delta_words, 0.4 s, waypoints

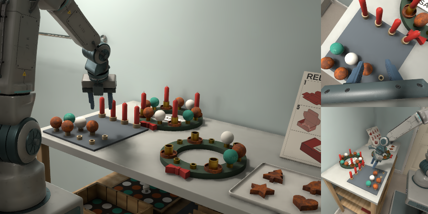R -196 377 1295, 0 92 40, 100 -1 2, 52. Base. Camera 491, 1 28 96, 100 -3 0

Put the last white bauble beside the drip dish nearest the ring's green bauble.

R left 81 down 25 away 21 ccw 5
